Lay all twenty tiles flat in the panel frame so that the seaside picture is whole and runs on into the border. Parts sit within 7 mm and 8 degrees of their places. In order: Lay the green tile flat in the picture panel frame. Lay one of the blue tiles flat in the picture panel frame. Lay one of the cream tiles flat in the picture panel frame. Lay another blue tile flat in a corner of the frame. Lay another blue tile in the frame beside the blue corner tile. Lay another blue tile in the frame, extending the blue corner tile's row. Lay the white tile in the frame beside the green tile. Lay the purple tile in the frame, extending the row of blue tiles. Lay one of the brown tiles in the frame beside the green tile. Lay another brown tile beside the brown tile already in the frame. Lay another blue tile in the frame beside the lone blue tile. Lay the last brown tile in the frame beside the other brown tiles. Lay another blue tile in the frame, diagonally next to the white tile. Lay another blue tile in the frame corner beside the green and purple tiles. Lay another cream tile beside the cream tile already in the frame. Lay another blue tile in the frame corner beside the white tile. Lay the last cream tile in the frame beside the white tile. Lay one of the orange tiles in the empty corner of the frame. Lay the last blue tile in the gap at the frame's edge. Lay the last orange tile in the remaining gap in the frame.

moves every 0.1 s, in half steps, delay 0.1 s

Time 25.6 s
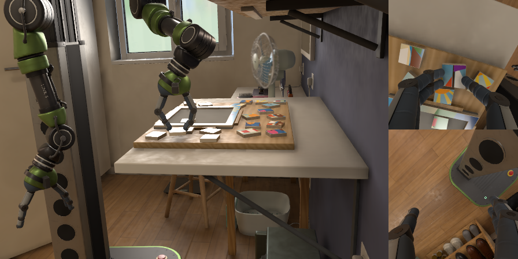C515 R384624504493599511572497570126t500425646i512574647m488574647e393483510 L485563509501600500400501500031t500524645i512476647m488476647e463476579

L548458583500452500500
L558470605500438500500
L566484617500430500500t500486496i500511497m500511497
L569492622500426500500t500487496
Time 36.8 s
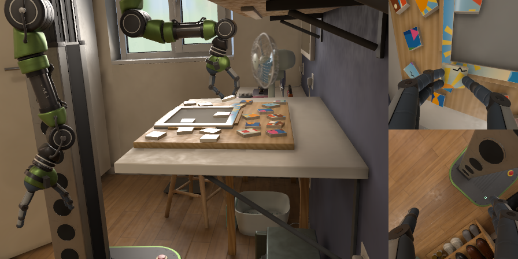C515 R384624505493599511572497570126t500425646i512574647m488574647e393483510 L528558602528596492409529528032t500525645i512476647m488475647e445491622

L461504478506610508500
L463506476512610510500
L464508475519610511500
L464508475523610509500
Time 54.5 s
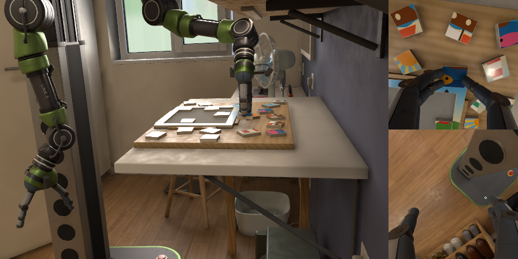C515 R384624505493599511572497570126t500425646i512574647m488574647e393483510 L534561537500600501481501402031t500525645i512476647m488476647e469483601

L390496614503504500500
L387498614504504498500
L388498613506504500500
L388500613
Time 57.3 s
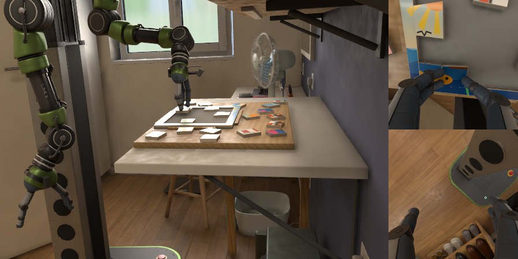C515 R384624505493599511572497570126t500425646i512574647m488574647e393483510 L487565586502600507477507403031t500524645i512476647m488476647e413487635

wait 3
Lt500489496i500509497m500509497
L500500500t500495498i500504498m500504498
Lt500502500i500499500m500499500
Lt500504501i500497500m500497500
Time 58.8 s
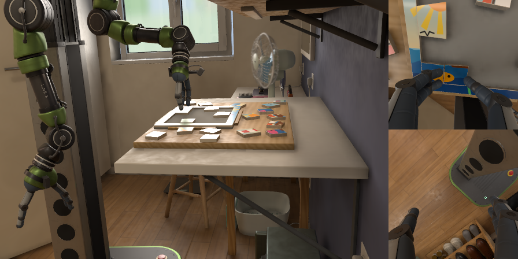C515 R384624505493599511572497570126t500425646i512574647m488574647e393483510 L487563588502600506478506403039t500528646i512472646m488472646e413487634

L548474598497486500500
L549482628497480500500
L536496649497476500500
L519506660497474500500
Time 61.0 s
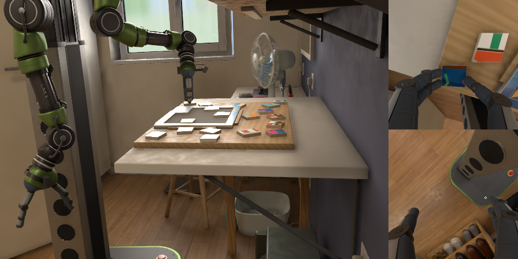C515 R384624505493599511572497570126t500425646i512574647m488574647e393483510 L492567638500600501506501400039t500528646i512472646m488472646e420488613

hold
Lt500496500i500504500m500504500
Lt500495500
Lt500495500i500504500m500504500
Lt500496499
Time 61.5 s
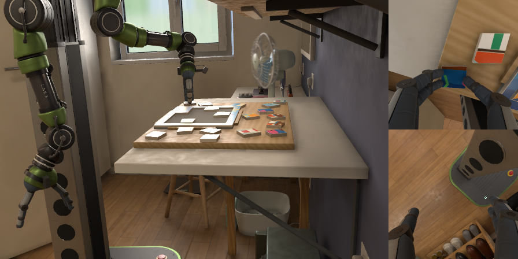C515 R384624505493599511572497570126t500425646i512574647m488574647e393483510 L492568638500600501506501400034t500526646i512475646m488475646e420489613

Lt500490497i500508498m500508498
Lt500484494i500512496m500513496
L499500502t500485495m500512497
L499488502t500486495i500511497m500511497
L500474500t500487495i500510497
L505466488m500510497
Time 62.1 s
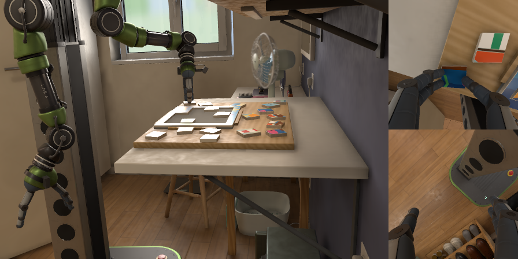C515 R384624505493599511572497570126t500425646i512574647m488574647e393483510 L492566639500600501506501400032t500524645i512475647m488475647e420488612

L509464474500504500500t500487496
L517460443503510500500
L521456413503514500500t500485495i500512496m500512496
L519464379503520500500
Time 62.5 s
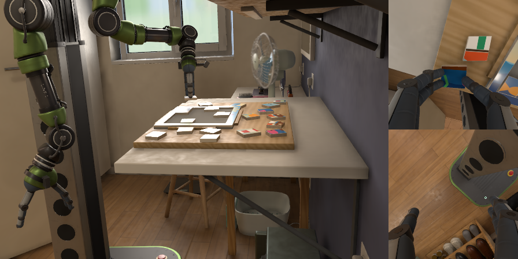C515 R384624505493599511572497570126t500425646i512574647m488574647e393483510 L493561633500600502503502400032t500524645i512475647m488475647e418488613

L514476357503524500500
L503488342503526500500
L493494339501526498500
L477502339501524498500m500513496
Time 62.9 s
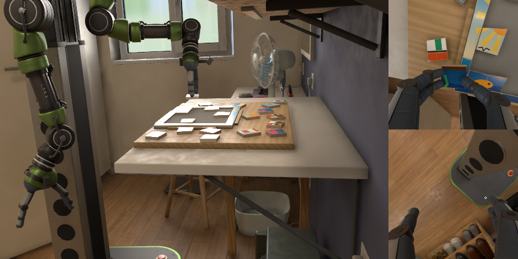C515 R384624505493599511572497570126t500425646i512574647m488574647e393483510 L495557610500600505489505401032t500524645i512475647m488475647e412487621

L465508344501520498500
L456518355500514500500
L451526372500510500500
L457528403
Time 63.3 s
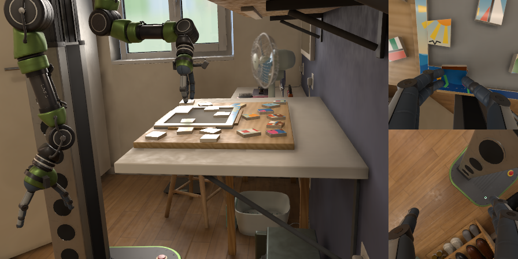C515 R384624505493599511572497570126t500425646i512574647m488574647e393483510 L490558585501600507479507403032t500524645i512475647m488475647e415488633

L465522433
L480514465
hold
hold
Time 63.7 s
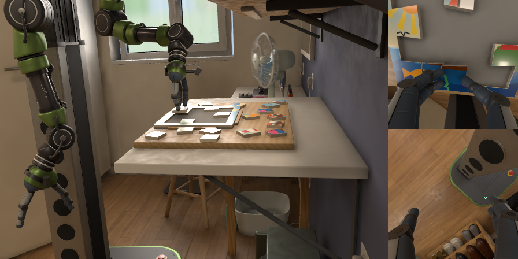C515 R384624505493599511572497570126t500425646i512574647m488574647e393483510 L484562574502600507477507403032t500524645i512475647m488475647e419488637

L498500499
hold
L500500500
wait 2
L500508500
L500518500501498498500
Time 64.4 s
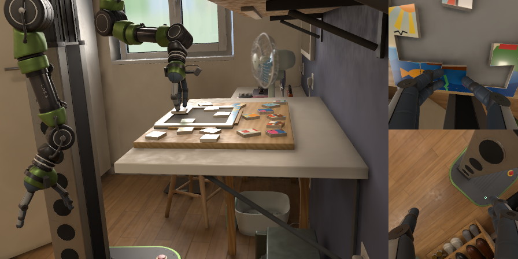C515 R384624505493599511572497570126t500425646i512574647m488574647e393483510 L484562574502600506477507403032t500524645i512475647m488475647e419488637

L500522500
L499522502
hold
hold
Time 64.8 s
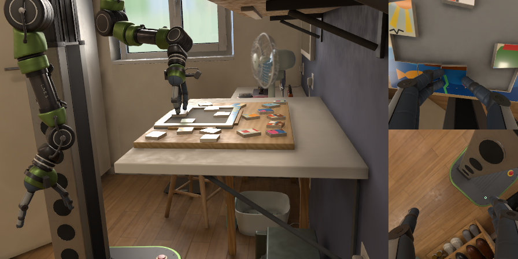C515 R384624505493599511572497570126t500425646i512574647m488574647e393483510 L484565574502600507478507403032t500524645i512475647m488475647e420488637

hold
L500500503
hold
hold
L500500500t500486496i500511497m500511497
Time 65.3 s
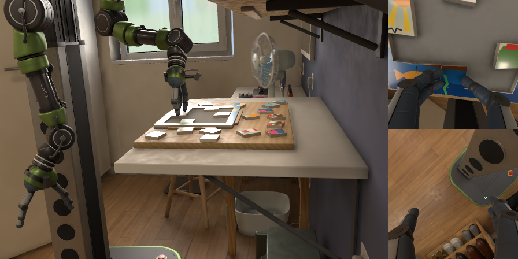C515 R384624505493599511572497570126t500425646i512574647m488574647e393483510 L484566574502600507478507403032t500524645i512475647m488475647e420488637

Lt500494498i500505498m500506498
Lt500502500i500499500m500499500
Lt500505501i500497500m500497500
Lt500506501i500496500m500496500
Lt500504500i500497500m500497500
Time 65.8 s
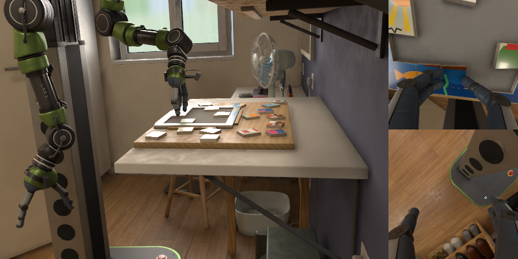C515 R384624505493599511572497570126t500425646i512574647m488574647e393483510 L484566574502600507478507403035t500526645i512474646m488474646e420488637

Lt500501500
hold
L500496500
L500488500
L504480495499500502500
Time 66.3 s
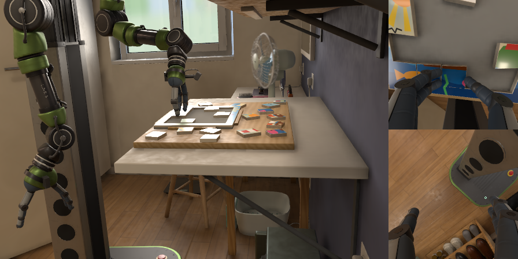C515 R384624505493599511572497570126t500425646i512574647m488574647e393483510 L484565574502600507478507403041t500529645i512471646m488471647e420488637

L512478486499498502500
L527474468499492502500
L548468444499486502500
L570468418497480500500
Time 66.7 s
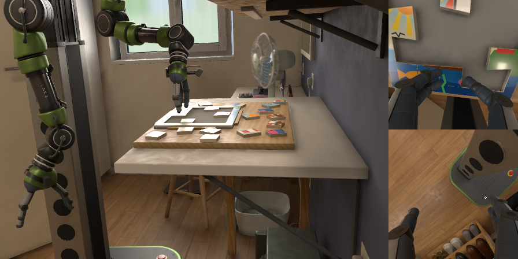C515 R384624505493599511572497570126t500425646i512574647m488574647e393483510 L486562571501600506480507402041t500529645i512471646m488471647e421488636

L587478395497474500500
L598490381497470500500
L602496374497468500500
L603498373496468499500
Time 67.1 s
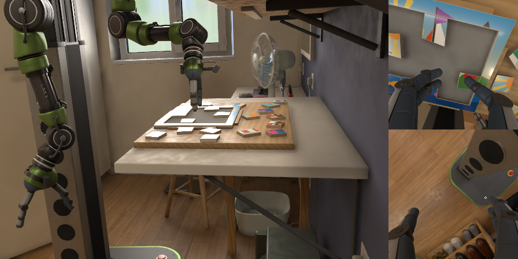C515 R384624505493599511572497570126t500425646i512574647m488574647e393483510 L501559554500600505495505400041t500529645i512471646m488471647e434491626

L603498373496468499500
L602502374494468498500
L602506374494468498500
L597516380496468499500
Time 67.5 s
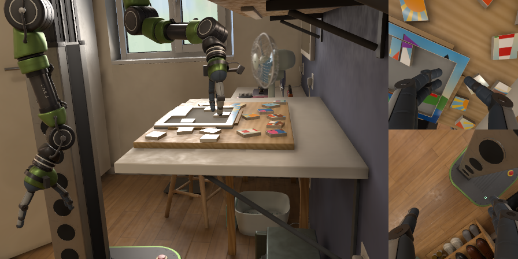C515 R384624505493599511572497570126t500425646i512574647m488574647e393483510 L520559530499600503516503401041t500529645i512471646m488471647e457487605

L592530389496470499500
L575532409497474497500
L556524435497482497500
L534512460497488497500
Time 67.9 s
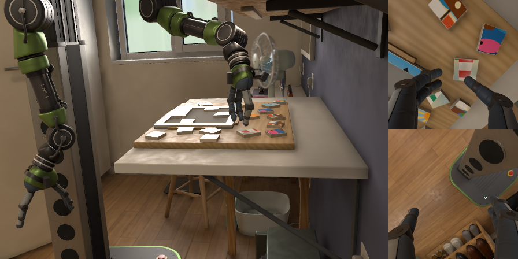C515 R384624504493599511572497570126t500425646i512574647m488574647e393483510 L532563514499600502530502405041t500529645i512471646m488471647e470479590

hold
hold
hold
hold
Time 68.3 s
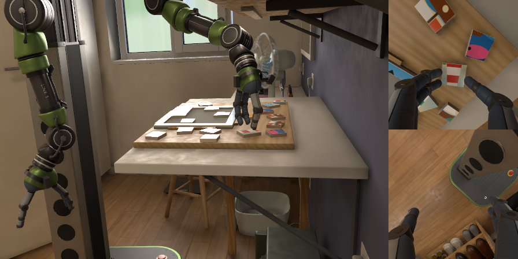C515 R384624505493599511572497570126t500425646i512574647m488574647e393483510 L536565510499600501533501406041t500529645i512471646m488471647e476473584

hold
hold
hold
hold
hold
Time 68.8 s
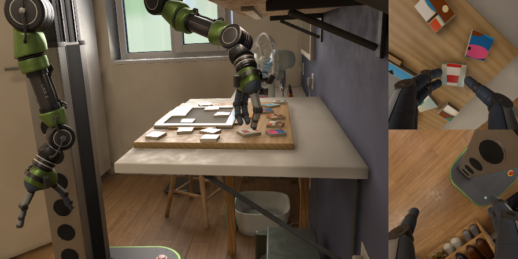C515 R384624505493599511572497570126t500425646i512574647m488574647e393483510 L536564510500600501533501406041t500529645i512471646m488471647e476473584

L497498503
hold
L497498503
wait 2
L496506502
L496514502
L496518502501502498500
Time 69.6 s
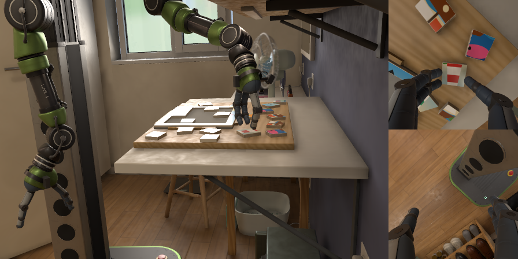C515 R384624505493599511572497570126t500425646i512574647m488574647e393483510 L535565510500600501533501406041t500529645i512471646m488471647e475473584

L497516500
L499512502
L497506503500500500500
hold
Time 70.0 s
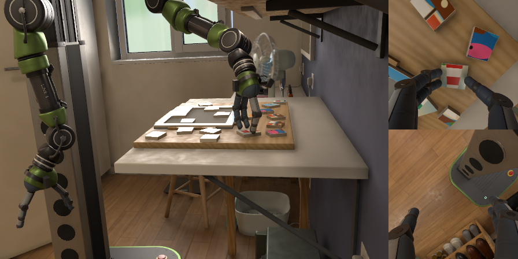C515 R384624505493599511572497570126t500425646i512574647m488574647e393483510 L535568510500600501532501405041t500529645i512471646m488471647e477472582

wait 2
Lt500496500i500504500m500504500
Lt500495500i500505500m500505500
Lt500495500m500505500
Lt500495499
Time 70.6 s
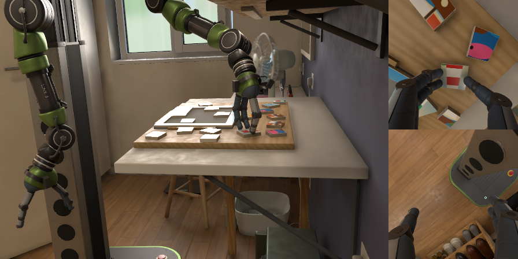C515 R384624505493599511572497570126t500425646i512574647m488574647e393483510 L535568510500600501533501405035t500526645i512474647m488474647e477472582

Lt500490497i500508498m500508498
Lt500484494i500512496m500512496
L499498502t500486495i500511497m500511497
L499486502t500487496i500510497m500510497
L499472502
L496468505500508500500
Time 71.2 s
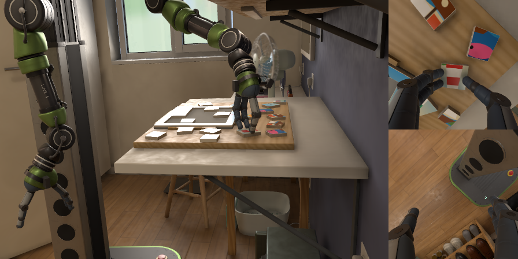C515 R384624504493599511572497570126t500425646i512574647m488574647e393483510 L535567510500600501533501405034t500526645i512475647m488475647e476472582

L492472509500520500500
L487482515500542500500
L481490523500564500500
L474492530500586500500
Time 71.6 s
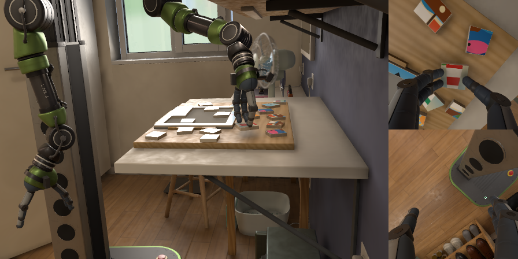C515 R384624505493599511572497570126t500425646i512574647m488574647e393483510 L534563512500600502519502402034t500526645i512475647m488475647e474475585

L469492537499602502500
L468490538499612502500
L465490538499616502500
L465490538500618500500
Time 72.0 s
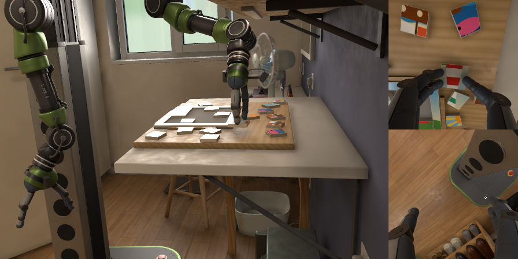C515 R384624505493599511572497570126t500425646i512574647m488574647e393483510 L529562517501600501462502407034t500526645i512475647m488475647e475475588

L463490540502618501500
L463492540502618501500
L463496540502616501500
L461496540504616493500
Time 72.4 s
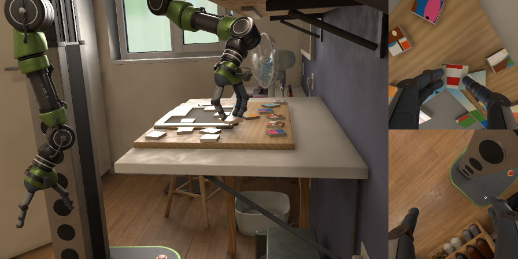C515 R384624505493599511572497570126t500425646i512574647m488574647e393483510 L523561524502600500413502451034t500526645i512475647m488475647e478474587

L461494540505616485500
L459492542502616476500
L461490543498616472500
L462492544494616476500
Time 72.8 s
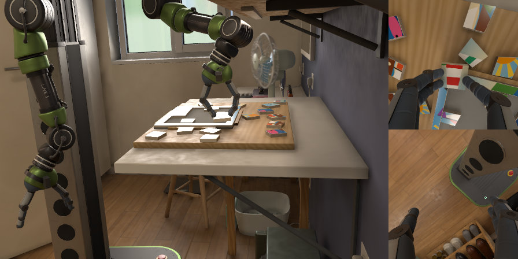C515 R384624504493599511572497570126t500425646i512574647m488574647e393483510 L517560530511599497402511516034t500526645i512475647m488475647e473476587

L462494544493616481500
L464496543495616490500
L465500541498616496500
L466502540504616501500
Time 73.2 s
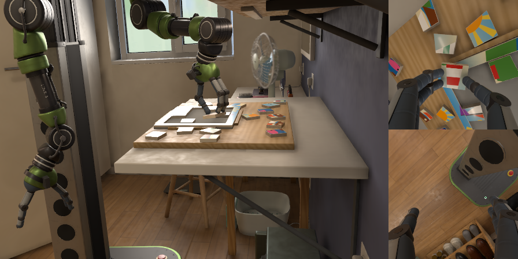C515 R384624505493599511572497570126t500425646i512574647m488574647e393483510 L512559536515597483434522572034t500526645i512475647m488475647e461484597

L468506538512614505500
L469510534523606507500
L471514531531594503500
L476512522531574500500
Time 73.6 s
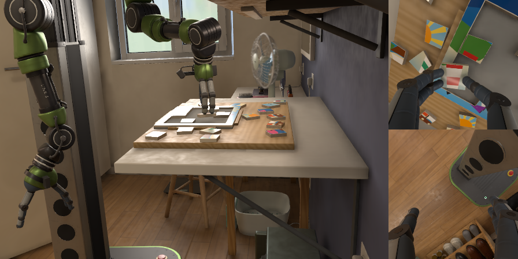C515 R384624505493599511572497570126t500425646i512574647m488574647e393483510 L506561543501599488497512599034t500526645i512475647m488475647e455486600

L484510515524552499500
L491504508514528499500
hold
hold
